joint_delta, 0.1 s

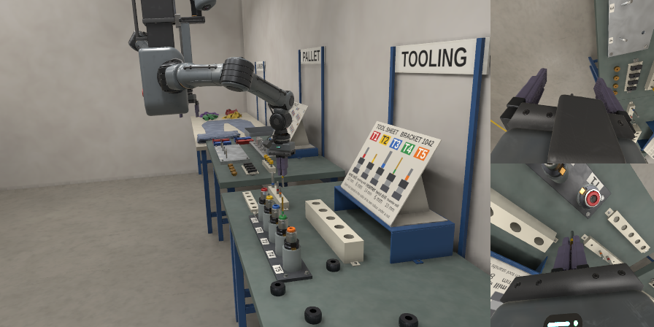R joints 95 57 -116 108 -68 -4 90, 433 -330 1018, 0 0 -100, -75 66 0, 7. L joints 45 142 -75 131 -56 16 154, 100 581 1164, 0 0 -100, 91 -41 0, 94. Torso joints 567. Base. Camera 59 -1796 1446, 15 96 -25, 98 -16 -5

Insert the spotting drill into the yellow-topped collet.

R524584500537473499453493 L500500501500499500500500 B500500500
